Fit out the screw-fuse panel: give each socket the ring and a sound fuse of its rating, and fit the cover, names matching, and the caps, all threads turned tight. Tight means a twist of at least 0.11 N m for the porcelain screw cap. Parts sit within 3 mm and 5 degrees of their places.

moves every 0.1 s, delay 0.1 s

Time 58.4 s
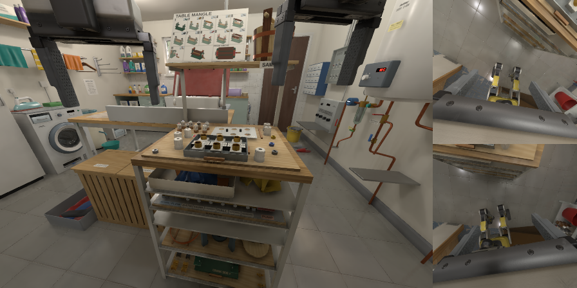C523 R536500313500600500598500518110e584477270 L458508311500600500598500519110e423472250 E489523

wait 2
R500501500
Re503496500 L500501500e497494499
Re505492500 Le496490499
Re506491501 Le495488499
Re507491501 Le495488500
Re507489501 Le495486500
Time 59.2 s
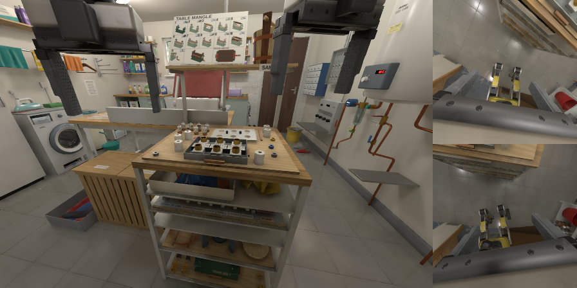C523 R536504313500600500598500518110e586478271 L458512311500600500598500519110e422472250 E489523

Re507488501 Le495484500
Re508487501 Le495483500
Re507486501 Le495483501
Re507486501 Le495483501
Re507486502 Le495483502
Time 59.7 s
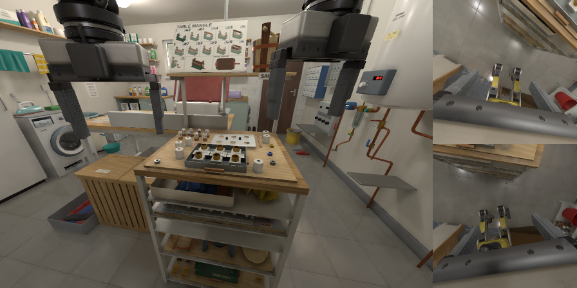C523 R536514313500600500598500518110e590481271 L458521311500600500598500519110e419473250 E489523

Re507486502 Le495483502
Re506486502 Le496483502
Re505486502 Le497483502
Re505486502 Le497483503
Re505486503 Le497483503
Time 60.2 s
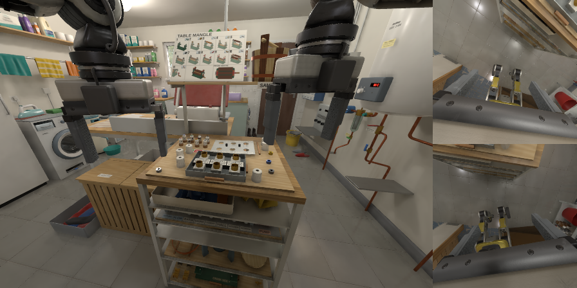C523 R536525313500600500598500518110e593484272 L458532311500600500598500519110e417475251 E489523

Re504487503 L500500500e498485503
Re503490502 Le499488502
R500499500e502492501 L500499500e499491502
Re502494501 Le499493502
hold
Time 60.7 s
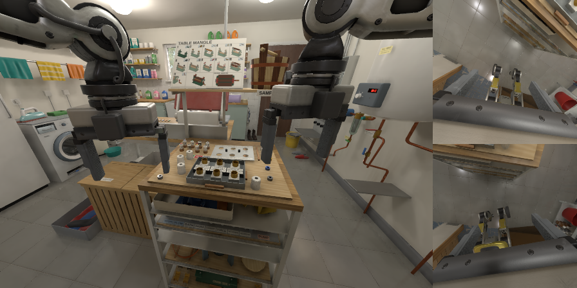C523 R535534313500600500598500518110e595486273 L458541311500600500598500519110e416476253 E489523

hold
hold
hold
B503500500
B513500502
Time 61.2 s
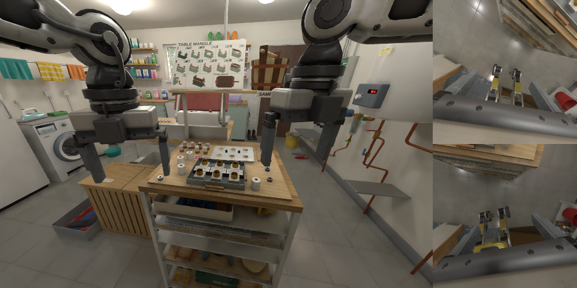C523 R536535313500600500598500518110e596487274 L458542311500600500598500519110e416476253 E489523

B528500505
L499501503 B542500508
B550501509
B551501509
B545500508
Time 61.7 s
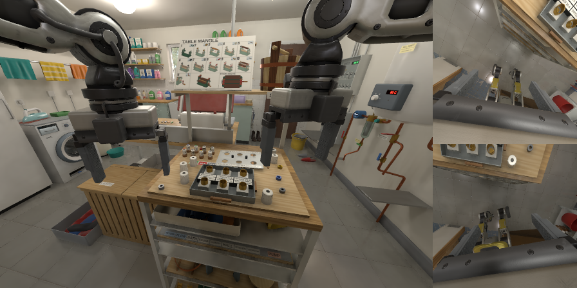C523 R535535313500600500598500518110e596487270 L458542311500600500598500519110e416476250 E489523

B534500506
B518500503
B508500499
B514500490
B529499480
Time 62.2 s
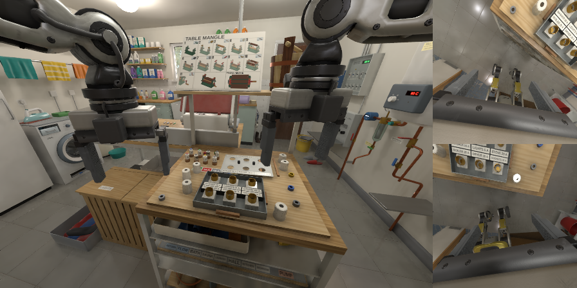C523 R536535313500600500598500518110e596487274 L458542311500600500598500519110e416476253 E489524

B544499472
R501502504 B552499467
L500500501 B553499466
B547499470
B536499477
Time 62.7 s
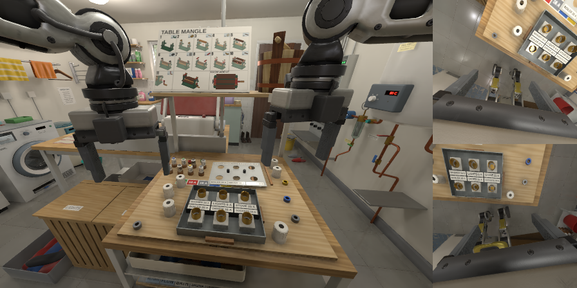C523 R536535313500600500598500518110e596487272 L458542311500600500598500519110e416476249 E489523

B520499487
hold
R499498497
R499499498
hold
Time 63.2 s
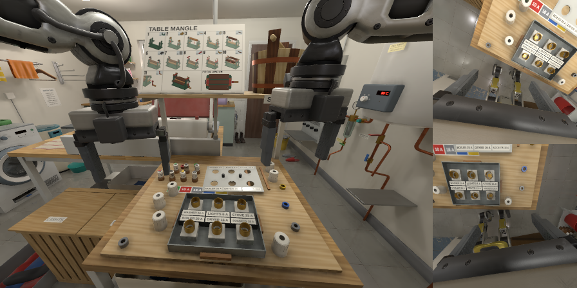C523 R535534313500600500598500518110e596487274 L458542311500600500598500519110e416476254 E489523

hold
hold
hold
hold
R502500501500501500500
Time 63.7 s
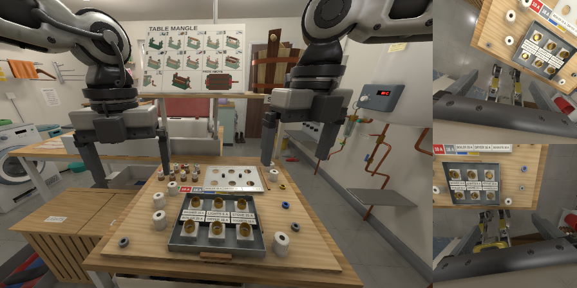C523 R536535313500600500598500518110e596487274 L458542311500600500598500519110e416476253 E489523

R506499501501502500500
R511498502501504500500
R515498502501505500500e508501490
R519498503502507500500e510501486
R522498502503508500500e512503485
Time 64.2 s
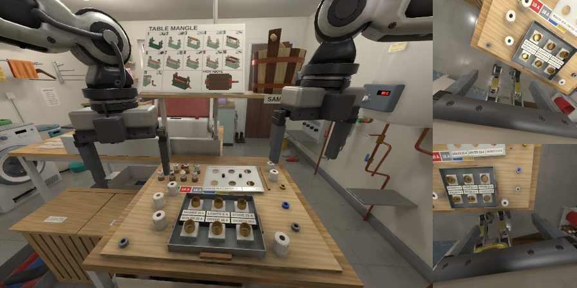C523 R540534314500600501599500513110e598488271 L458542311500600500598500519110e416476253 E489523

R526499502502510501500e515506484
R529500502502511501500e516508482
R532501501502511502500e517510481
R533502499502511503500e518513480
R533505497501512503500e519516480
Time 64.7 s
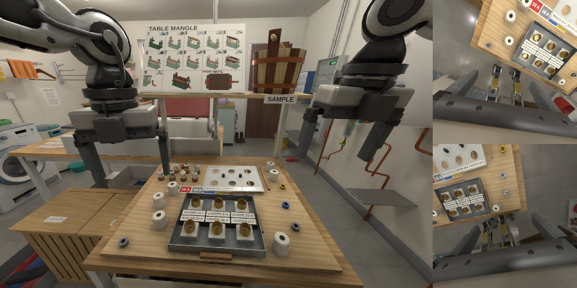C523 R555534315498600506600502494110e607491261 L458542311500600500598500519110e416476253 E489523

R532508496500512503500e518519482
R530511495500511504500e518522483
R526515495500510505500e518526484
R522518495499509506500e516528488
R518520495498507506500e515530491
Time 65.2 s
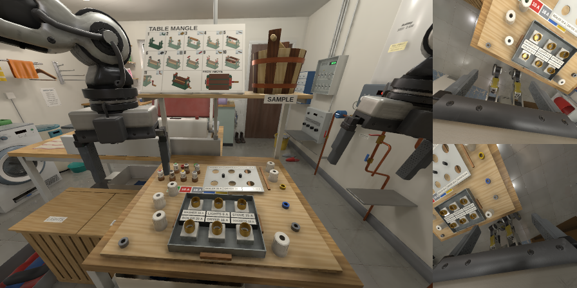C523 R573540312490599508595512471110e617504251 L458542311500600500598500519110e416476253 E489523

R513522495497505506500e513531495
R506524496497504506500e510532500
R500525498497503505500e508532504
R495525500496500505500e506531509
R490523501496498504500e504531514
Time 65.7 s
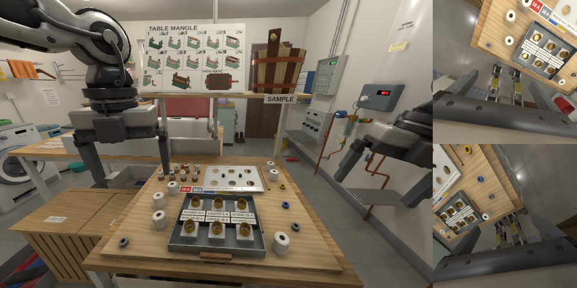C523 R577553310479598504590521463110e624521250 L458542311500600500598500519110e416476253 E489523

R485521502497496503500e502528517
R482519502498495502500e499523520
R479517503498494500500e496521522
R478514503499493499500e494517525
R477512503499492498500e492512525 Le500498501
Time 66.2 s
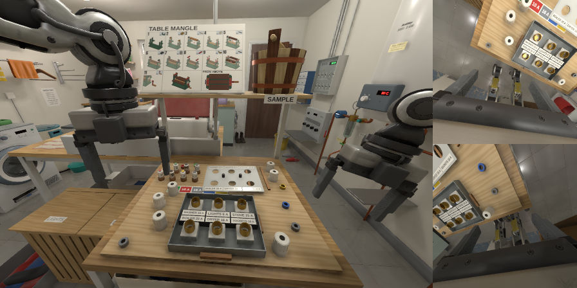C523 R567564312475597497593523470110e624536260 L458542311500600500598500519110e416476253 E489523

R478510503500492497500e492508525
R479506503501492496500e491504525
R481505502501493495500e490500524
R483504503502493494500e490497522
R485502502502493494500e490495520
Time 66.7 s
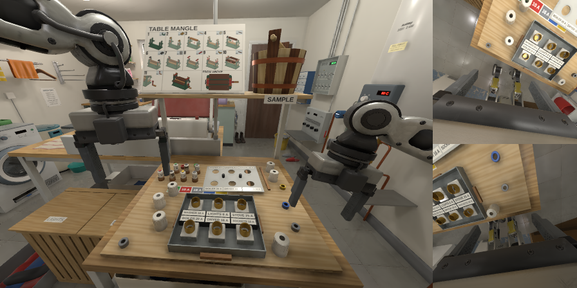C523 R556568313483598495598515484110e619540273 L458542311500600500598500519110e416476253 E489523

R487501502502494494500e490493517 Le500500500
R489501501502495494500e491493514 Le500502500
R491500501503495495500e492492511
R493500502503496495500e493493510
R495500501502497496500e494494508
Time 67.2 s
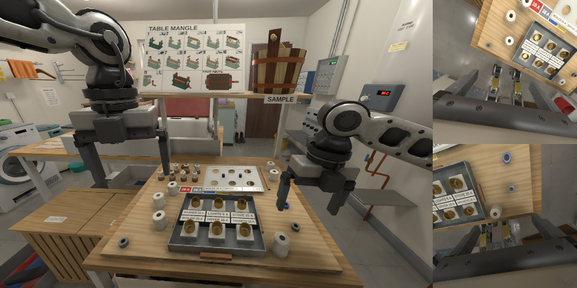C523 R550569314494600497600506495110e614536283 L458542311500600500598500519110e416476253 E489523

R497500501501498497500e495496506
R498500501501499498500
R499499501501499499500
hold
hold
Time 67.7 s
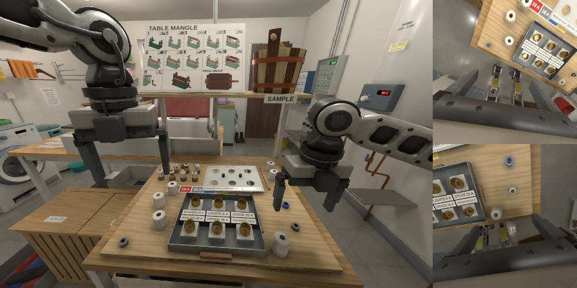C523 R548568315500600500600500499110e611534286 L458542311500600500598500519110e416476253 E489523

hold
R503504504 L495496495e491502497
R507510509500501500460 L487493489500500500460e479505493
R512523515500502500460 L476495479500500500460e464512487
R516536520500502500460 L467500470500500500460e452522481
R517541521500502500468 L462502466500500500480e449530478
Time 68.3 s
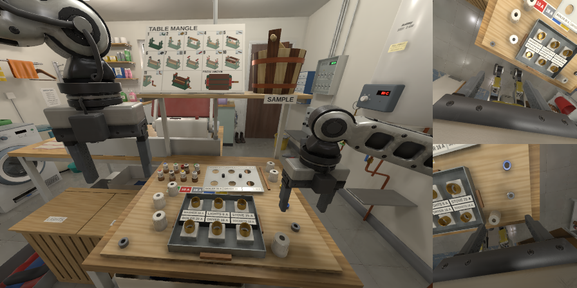C523 R551574319500600500600500497070e613536284 L452540306500600500598500519070e406479250 E489523

R515539520500503499500 L461503466e452534477
R510528512 L461503466e460533473
R504515505 L463503468499500501500e466534473
R501506501 L472502474
L481502483
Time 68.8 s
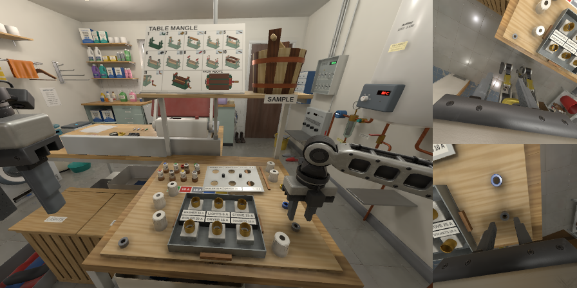C523 R558591327501600499600499494038e614540282 L431541287500600501598500519050e382497235 E489523

L491501492
hold
hold
R501507500500500501500 L500500500
R501514501
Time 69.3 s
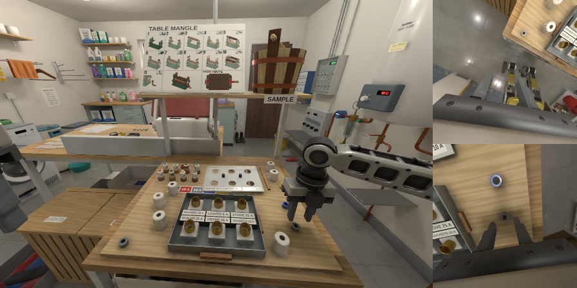C523 R558592327501600500600499494038e614540282 L426542283500600500598500519050e378502231 E489523

R501518500
R499519500
R500513500
R500506500
hold
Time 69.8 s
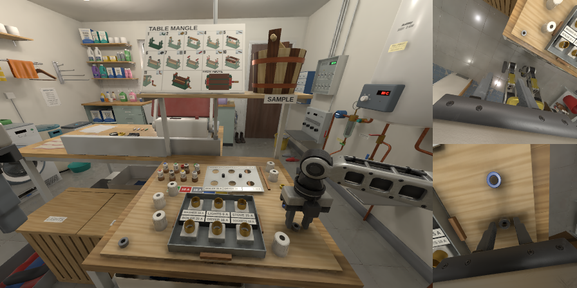C523 R558600327500600500600500494038e614543282 L426542283500600500598500519050e378502231 E489523

hold
R500500500500500500462
hold
hold
hold
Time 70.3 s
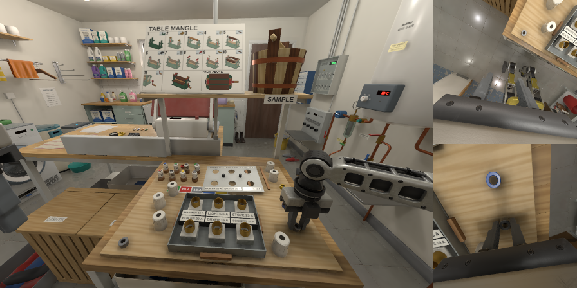C523 R558600327500600500600500494023e614543282 L426542283500600500598500519050e378502231 E489523

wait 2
R498491500
R494482499
R482476498
R469474497
R459478497e477494529
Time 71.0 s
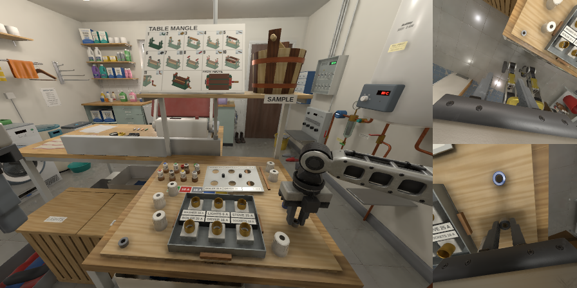C523 R554594326500600500600500494023e613542284 L426542283500600500598500519050e378502231 E489523

R454485496e474495530
R452490495e469496531
R452494495
R452495496
R451495496
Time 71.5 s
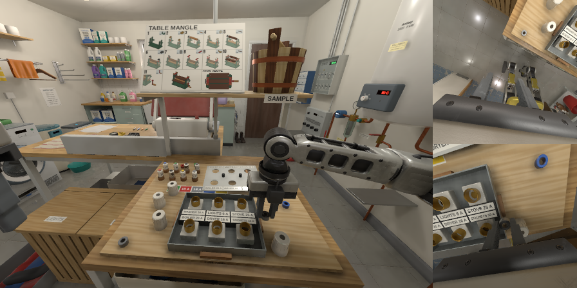C523 R530585324500600500600500494023e597539301 L426541283500600500598500519050e378502231 E489523

R451496495
R452497495
R459500496
R468504497
R482507498
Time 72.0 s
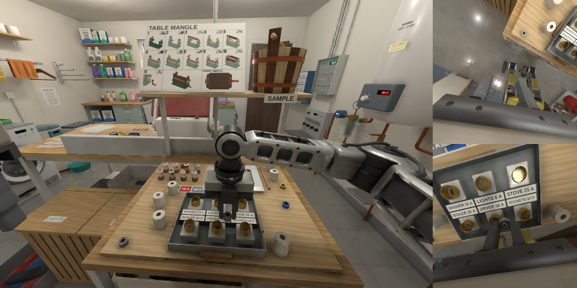C523 R504583322500600500600500494023e574538312 L426541283500600500598500519050e378501231 E489523

R493508499
R499505500
hold
hold
R500500500
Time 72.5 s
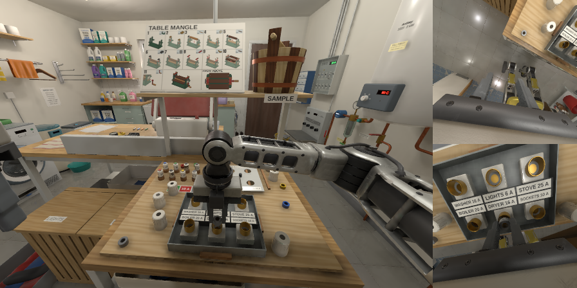C523 R499586321500600500600500494023e570540313 L426541283500600500598500519050e378502231 E489523

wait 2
R500506500
R500511499
R500509499
R500505500
hold
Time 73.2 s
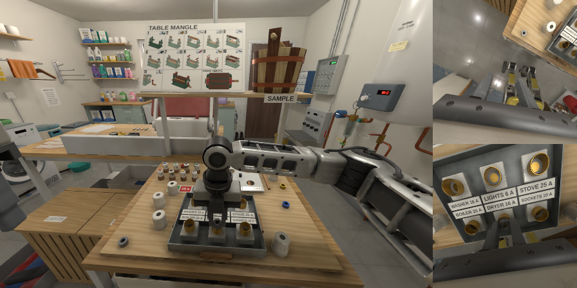C523 R498589321500600500600500494023e570542313 L426541283500600500598500519050e378502231 E489523

hold
hold
R500500500500500500510
hold
hold
hold
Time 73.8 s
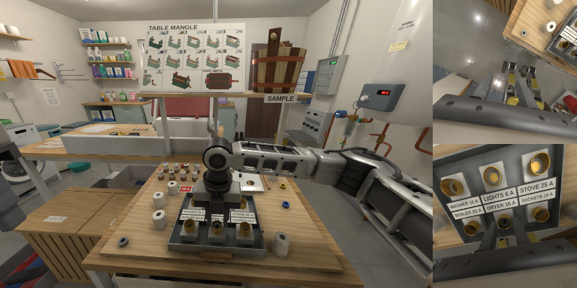C523 R498590321500600500600500494033e570542313 L426541283500600500598500519050e378502231 E489523

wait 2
R503493501
R509487504
R524488510e521491494
R538493517500500500505e533494489
R544498520e536498486
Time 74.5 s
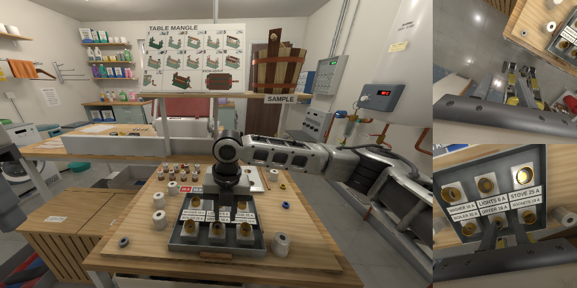C523 R506586324500600500600500494036e575540312 L426542283500600500598500519050e378502231 E489523

R545502520e535499484
R546503520e534500482
R546503520
R546503520
R546503521
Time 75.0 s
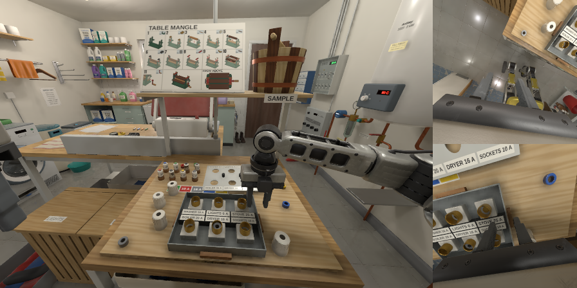C523 R529586334499600500600501494038e594539303 L426541283500600500598500519050e378502231 E489523

R545503521
R545504520
R542504518
R536504516
R522505510
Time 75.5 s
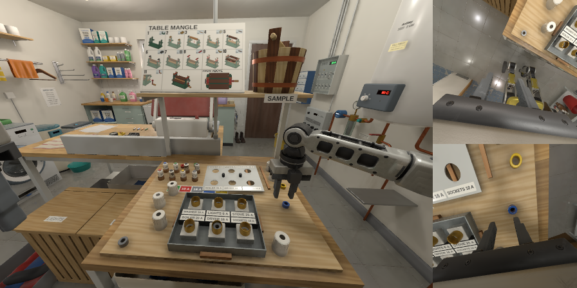C523 R556588346499600499600501494038e604540294 L426541283500600500598500519050e378502231 E489523

R509506504501500500500
R502505501
Re500498500
hold
hold
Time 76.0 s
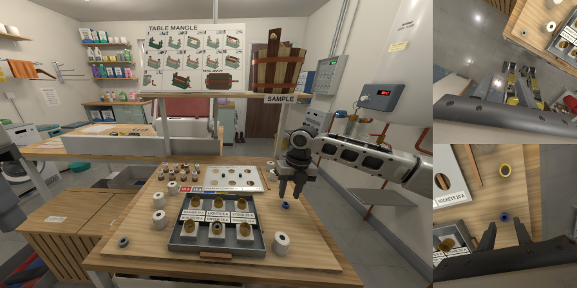C523 R560591348499600500600501494038e606541292 L426542283500600500598500519050e378502231 E489523

hold
hold
R499507499500499499500
R499514498
R499519499
R500519500
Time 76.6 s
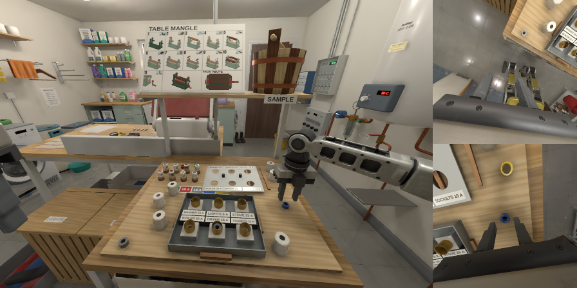C523 R560594348500600500600500495038e606542292 L426542283500600500598500519050e378502231 E489523

R500513500
R500506500
hold
hold
R500500500500500500462
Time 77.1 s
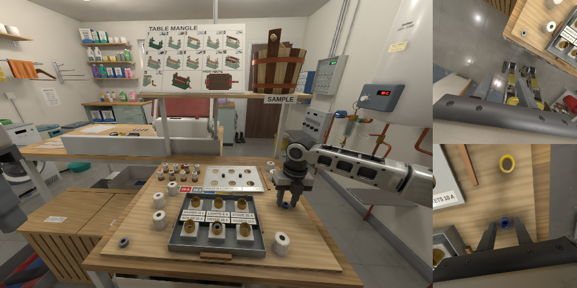C523 R560600348500600500600500495038e606544292 L426542283500600500598500519050e378502231 E489523

hold
hold
hold
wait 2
R499491499
R495482498
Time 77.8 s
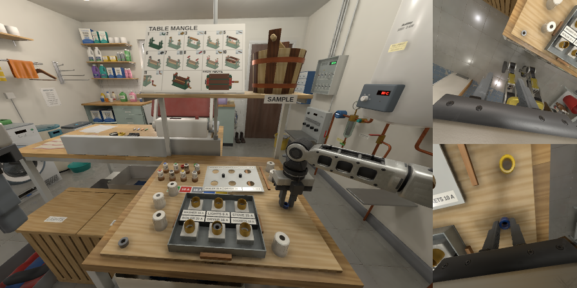C523 R560600348500600500600500495022e606544292 L426542283500600500598500519050e378502231 E489523

R482476495
R468475490e489489512
R458479487e485491515
R454486485
R453492485
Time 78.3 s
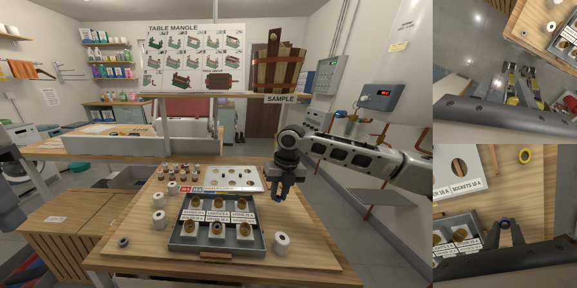C523 R549589345500600501600500495022e601540297 L426542283500600500598500519050e378502231 E489523

R453494486
R452496485
R452497485
R452497485
R453497485e463495516
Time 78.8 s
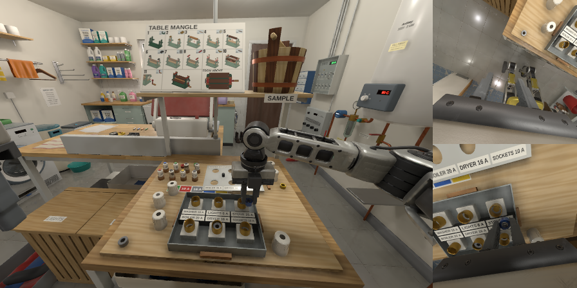C523 R520584335501600500600499495022e586539307 L426541283500600500598500519050e378501231 E489523

R453497484
R452497484
R452497485
R454497486
R460500487
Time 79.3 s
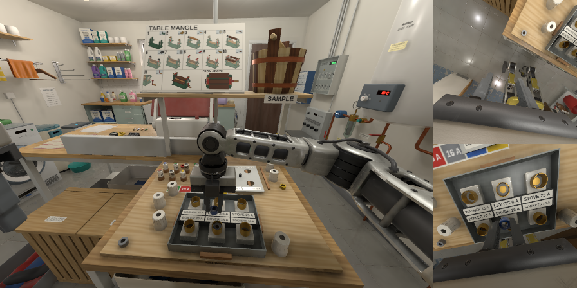C523 R494583327501600500600499495022e564538315 L426542283500600500598500519050e378502231 E489523

R467504490
R481508494
R493509498
hold
R501502500
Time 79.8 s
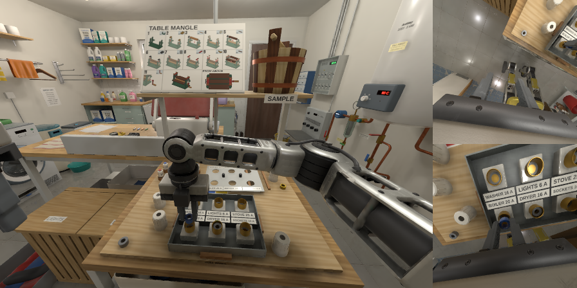C523 R479586322500600500600500495022e550539316 L426541283500600500598500519050e378502231 E489523

hold
hold
hold
R500506500
R500511500
R500509500e500501500
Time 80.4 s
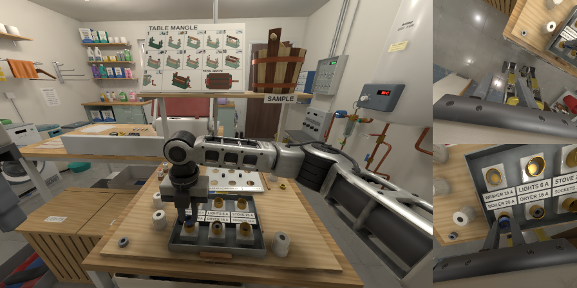C523 R479586322500600500600500495022e550540316 L426541283500600500598500519050e378502231 E489523

R500505500
hold
hold
hold
R500500501500500500510
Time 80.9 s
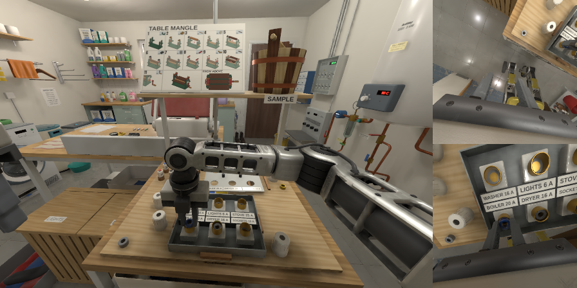C523 R479590322500600500600500495022e551541316 L426542283500600500598500519050e378502231 E489523

hold
R500500500
hold
hold
hold
R505495503
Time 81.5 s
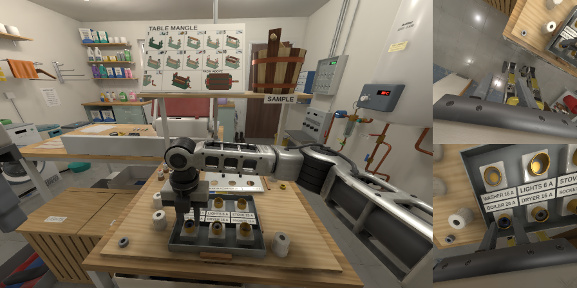C523 R479590322500600500600500495032e551541316 L426542283500600500598500519050e378502231 E489523

R512490507
R525491514
R537496521
R543499524
R544500525499501500506
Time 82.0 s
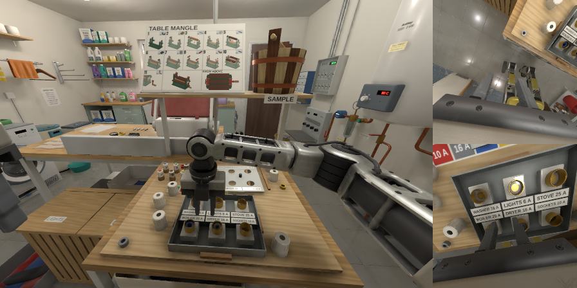C523 R492587330500600500600500495032e560540315 L426542283500600500598500519050e378502231 E489523

R544500525e535496492
R544500525500500499500e532495491
R544499525
R544500525
R545500526
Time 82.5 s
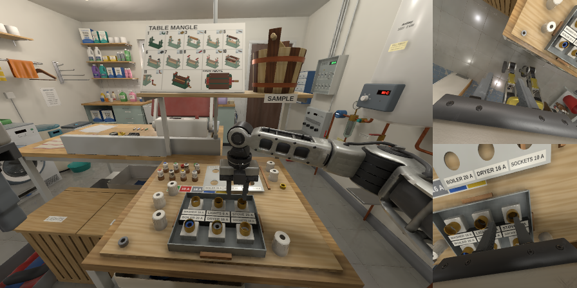C523 R517586344500600500600500494038e579539311 L426541283500600500598500519050e378502231 E489523

R545501525
R544500525
R544500525
R544500525
R544500525e509495495
